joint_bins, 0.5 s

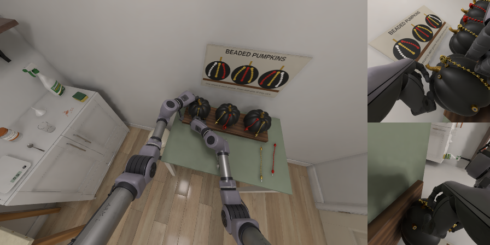R joints 12 -3 80 -139 34 53, 639 -96 912, 88 -23 -41, 22 97 -7, 9, tips 16 28 109, 22 61 106, 5 43 74, -11 40 66, -27 38 59. L joints 47 -11 32 -121 33 85, 745 -49 965, 53 -21 -82, -45 75 -48, 11, tips 16 -28 109, 23 -66 110, 5 -43 74, -11 -40 66, -27 -37 60. Torso joints 575. Base. Head 0 60. Camera 226 1 1592, 50 0 -87, 0 -100 0

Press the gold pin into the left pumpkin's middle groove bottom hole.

112 124 159 112 139 143 34 128 128 128 129 130 130 128 128 128 128 128 128 128 128 128 127 129 148 106 146 146 25 128 128 128 128 129 128 128 128 128 128 128 128 128 128 128 128 128 128 128 128 128
